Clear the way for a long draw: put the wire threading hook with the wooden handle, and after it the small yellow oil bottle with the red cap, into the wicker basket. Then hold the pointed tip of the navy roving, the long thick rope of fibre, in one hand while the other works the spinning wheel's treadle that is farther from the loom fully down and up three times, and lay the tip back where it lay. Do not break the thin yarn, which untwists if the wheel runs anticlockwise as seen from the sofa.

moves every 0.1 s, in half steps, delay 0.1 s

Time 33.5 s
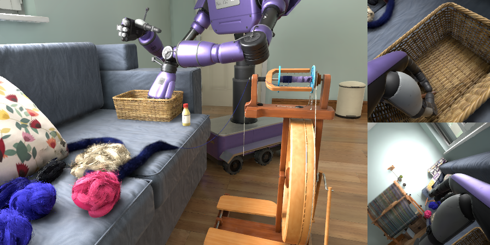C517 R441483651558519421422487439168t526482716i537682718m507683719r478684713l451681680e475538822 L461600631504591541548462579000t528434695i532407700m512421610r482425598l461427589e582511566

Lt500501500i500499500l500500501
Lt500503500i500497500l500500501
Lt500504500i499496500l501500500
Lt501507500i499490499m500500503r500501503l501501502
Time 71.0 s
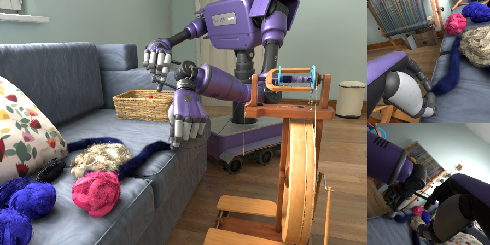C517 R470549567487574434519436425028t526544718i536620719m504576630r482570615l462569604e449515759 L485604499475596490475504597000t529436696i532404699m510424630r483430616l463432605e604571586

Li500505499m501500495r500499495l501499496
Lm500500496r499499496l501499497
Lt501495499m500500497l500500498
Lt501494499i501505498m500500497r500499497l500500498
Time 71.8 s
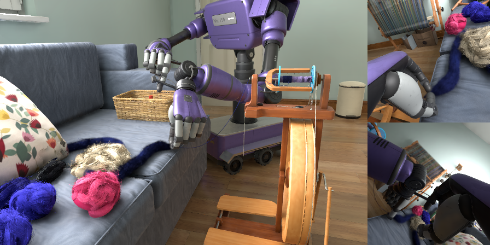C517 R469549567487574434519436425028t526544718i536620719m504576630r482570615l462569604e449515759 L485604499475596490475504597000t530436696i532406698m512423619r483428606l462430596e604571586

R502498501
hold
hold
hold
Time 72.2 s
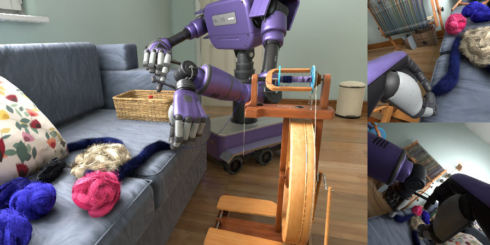C517 R469549567487574434519436425028t526544718i536620719m504576630r482570615l462569604e448515759 L485604499475596490475504597000t529435696i532407698m511423618r483428605l463429595e604571586

hold
hold
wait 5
Lt501493497i501506497m500500499r499499499l500500499
hold
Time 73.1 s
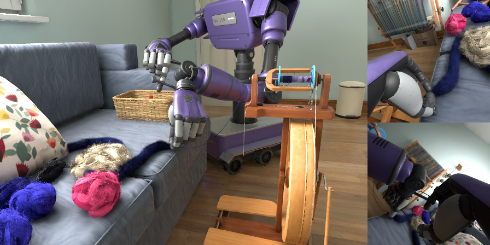C517 R469549567487574434519436425028t526544718i536620719m504576630r482570615l462569604e448515759 L485604499475596490475504597000t529435696i532407698m511423618r483428605l463429595e604571586

Lt501492497i502507496m500499498r499499498l501499498
hold
Lt501492497i501509496m500499497r500499497l501499498
hold
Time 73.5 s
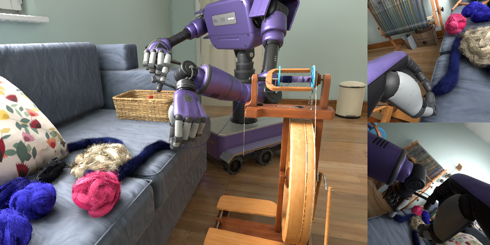C517 R469549567487574434519436425028t526544718i536620719m504576630r482570615l462569604e448515759 L485604499475596490475504597000t529434695i533407698m511422616r482427603l462428593e604571586

Lt501491497i501509496m500500497r500499497l500500498
Lt501490496i502510495m500500497l500499498
Lr500499497
hold
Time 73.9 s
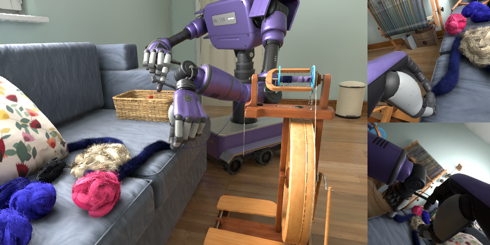C517 R469549567487574434519436425028t526544718i536620719m504576630r482570615l462569604e448515759 L485604499475596490475504597000t529434695i532408698m511422612r482426600l461427591e604571586

hold
Lm500499499r499499499l501500499
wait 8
L502494501
L502488501
L500482503
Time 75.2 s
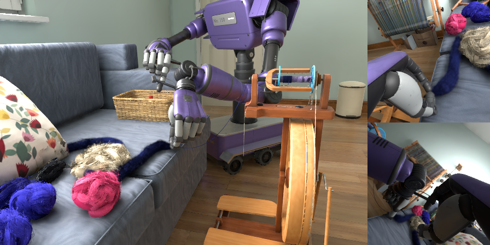C517 R469549567487574434519436425028t526544718i536620719m504576630r482570615l462569604e448515759 L485603499475596490475504597000t529434695i532408698m511421610r482425598l461427589e604571586

L499478504
L498478506
L498476506
L496478507
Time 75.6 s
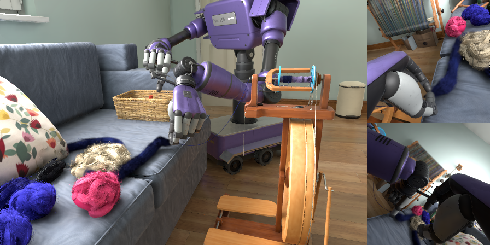C517 R469549567487574434519436425028t526544718i536620719m504576630r482570615l462569604e448515759 L484599500475596490475504597000t529434695i532408698m511421610r482425598l461427589e603570586

L498482506
L499488504
hold
hold
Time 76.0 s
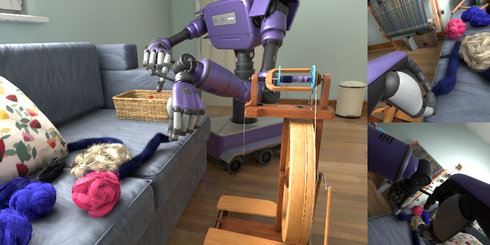C517 R469549567487574434519436425028t526544718i536620719m504576630r482570615l462569604e448515759 L484596501475596490475504597000t529434695i532408698m511421610r482425598l461427589e601570586

hold
hold
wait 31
L500494503502502501500
L498490509
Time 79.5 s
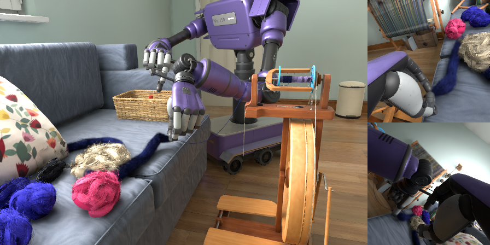C517 R469549567487574434519436425028t526544718i536620719m504576630r482570615l462569604e448515759 L484596501475596490475503597000t529434695i532408698m511421610r482425598l461427589e601570586

L495482514502504504500
L490476521503508505500
L489472525505510507500
L486468528505512507500e495496496
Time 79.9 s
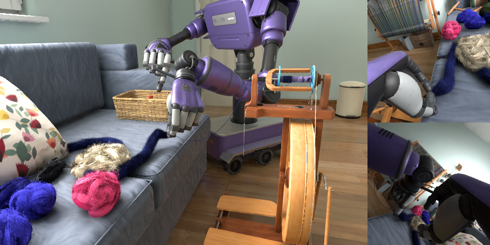C517 R469549567487574434519436425028t526544718i536620719m504576630r482570615l462569604e448515759 L482593504472596493479501598000t529434695i532408698m511421610r482425598l461427589e602570586

L484468534506514508500e500498497
L483468535506518511500
R500500497 L483472538508520512500
R496502489 L483474538511520512500
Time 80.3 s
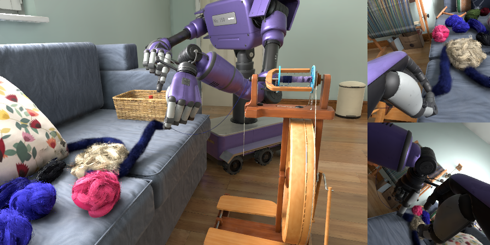C517 R469549567487574434519436425028t526544718i536620719m504576630r482570615l462569604e448515759 L477586512465594500491496600000t529434695i532408698m511421610r482425598l461427589e604570586

R490506478 L481474540509520514500
R487508470 L479472540509522514500
R482508460 L481474540509522514500
R478508455 L481474537509520514500
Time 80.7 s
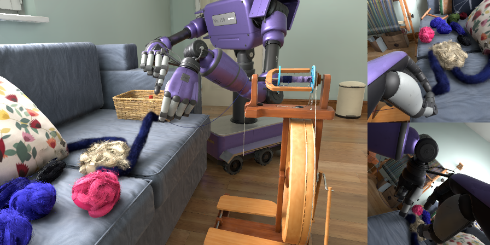C517 R467551561488574434519436425028t526544718i536620719m504576630r482570615l462569604e450512755 L472581521458590512507490599000t530434695i532408698m511421610r482425598l461427589e606572587

R475510452 L484476534509518514500
R475510452 L484480531508516512500e500500500
R480508459 L489486522505512510500
R484504467 L497490513503506505500
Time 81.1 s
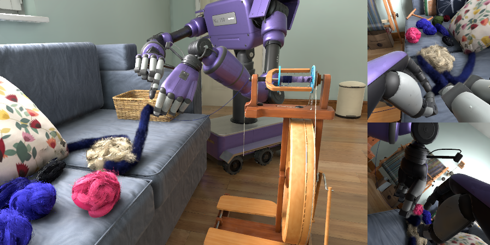C517 R461554550488574434519437425028t526544718i536620719m504576630r482570615l462569604e453504744 L468576529453585523521486597000t530434695i532408698m511421610r482425598l461427589e607572587

R488502477 L500492506
R495500485 L500496503502502501500
hold
R502498501
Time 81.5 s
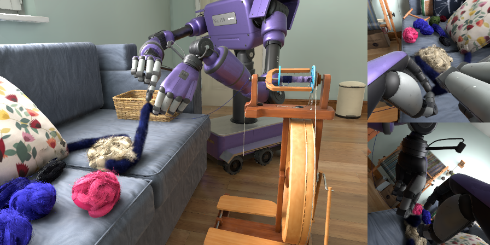C517 R459555545488574434519437425028t526544718i536620719m504576630r482570615l462569604e457501738 L468576530452584525523485596000t530434695i532408698m511421610r482425598l461427589e608572587

hold
hold
hold
hold
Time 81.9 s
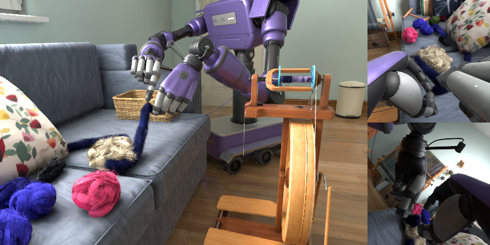C517 R458555545487574434519436425028t526544718i536620719m504576630r482570615l462569604e457502738 L468575530452584525523485596000t529434695i532408698m511421610r482425598l461427589e608572587

hold
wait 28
Lt500489496i501509496
hold
hold
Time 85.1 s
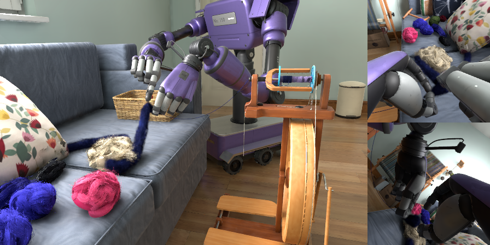C517 R458555545487574434519436425028t526544718i536620719m504576630r482570615l462569604e457502738 L468576530452584525523485596000t529434695i532408698m511421610r482425598l461427589e608572587

hold
hold
hold
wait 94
R507504498501502498500
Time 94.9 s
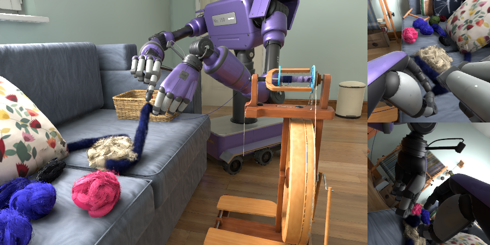C517 R458555545487574434519436425028t526544718i536620719m504576630r482570615l462569604e457502738 L468576530452584525523485596000t529433696i532408698m511421610r482425598l461427589e608572587

R511510491504504498500t500501500i498503500
R516518482507508495500i498502500
R515524476508512494500i498502500
R517528475508512494500i499500500
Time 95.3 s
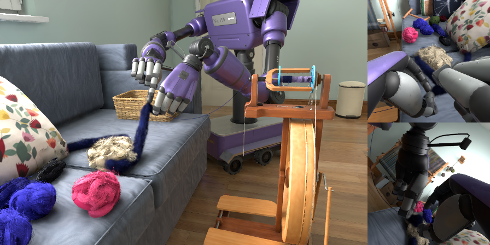C517 R460558542487577437513439422028t526545718i535622719m504576630r482570615l462569604e460502735 L468575530452584525523485596000t529433696i532408698m511421610r482425598l461427589e608572587

R512530474505510497500t500502500i499504500
R508528478504508498500t500507499i499499499m499500497r500500498l501500498
R503526484t500499500i499497500m499500500r500500501l501500500
R502522489t500501500i499503500r500500501 Lt500490496i502510495
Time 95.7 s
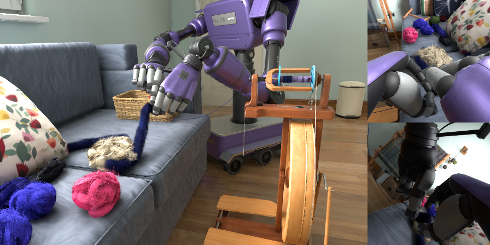C517 R462565537486580442507442419024t527549717i535623719m503576628r482570614l463569603e468503727 L468576530452584525523485596000t529433696i532408698m511421610r482425598l461427589e608572587

R501518493t500506499i500498499m500501497r500501497l501500498
R501514496t501513497i501491498m500499494r500500495l501501496
R501508498t501512497i501489498m500499494r500500495l501501496
Rm500499494r500500495l501501496 L502496501
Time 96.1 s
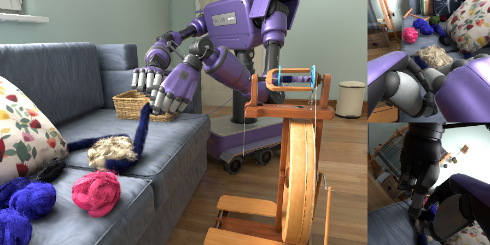C517 R461569534486580442507442419013t527557715i536618718m503575624r483570611l463570600e472503723 L468576530452584525523485596000t529433696i532408698m511421610r482425598l461427589e608572587

R506500505500500500500t499486503i498506502m500501506r500500505l500499505
Ri496508502m501501508
Ri495506501m502501507l500499505
Ri496498500m503501503
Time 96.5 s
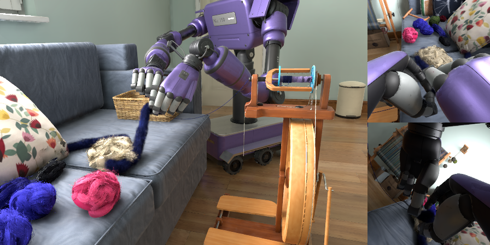C517 R460569534486580441507442419026t526547718i534624719m504575628r483570615l463569604e473503722 L468575530452584525523485596000t529433696i532408698m511421610r482425598l461427589e608572587

Rt500506499i496501499m503501501l501500500
Rt500509498i498495499m502502497r500501496l501500496
R506502505t501514497i500489498m501499494r500500495l501501495
Rt501511497i501488498m500500494r500500495l501501496
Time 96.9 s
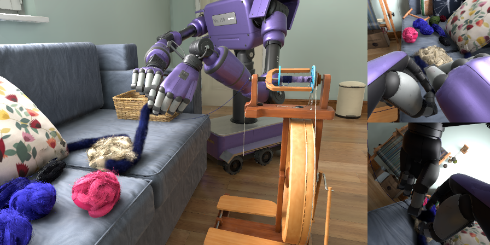C517 R460569534486580442507442419020t526553716i531623719m508576626r483571613l463569602e473503722 L468575530452584525523485596000t529433696i532408698m511421610r482425598l461427589e608572587

Rm500500494r500500495l501501496
Rt499486503i497504502m501502507r500500505l500499505
Rm501501509
Ri497503501m501501508
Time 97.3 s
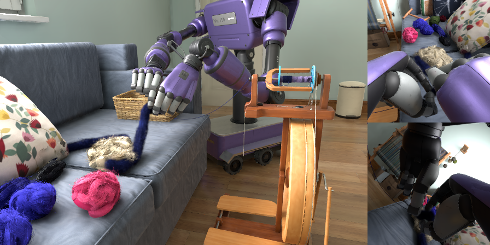C517 R460569534486580441507442419018t527552717i530618719m509575625r483570613l463569602e473503722 L468575530452584525523485596000t529433696i532408698m511421610r482425598l461427589e608572587

Ri499499500m500501503
Ri499498500m500501501
R510502506
R512504505
R513504506
